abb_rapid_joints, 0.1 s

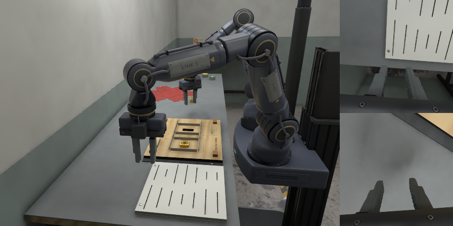R joints -16 16 -18 111 -18 55 65, 401 -243 51, -1 0 -100, 82 58 0, 42. L joints 20 22 -10 67 -14 81 62, 452 498 152, 0 1 -100, -100 0 0, 30. Torso joints 458. Base. Camera 282 1065 512, 16 -91 -37, -99 -17 -3
T_ROB_R: MoveAbsJ [-16.3,16.3,-18.3,111.2,-18.4,54.5,64.6], vmax, fine, tool0;
T_ROB_R: g_MoveTo 42.4;
T_ROB_L: MoveAbsJ [19.9,22.0,-10.4,67.1,-14.1,81.4,61.8], vmax, fine, tool0;
T_ROB_L: g_MoveTo 29.7;
Set_torso [457.9];
Set_base [0.0,0.0,0.0];

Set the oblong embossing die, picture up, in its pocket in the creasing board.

T_ROB_R: MoveAbsJ [-10.3,15.4,-22.1,108.3,-17.4,54.6,62.2], vmax, fine, tool0;
Set_base [0.0,0.1,0.0];
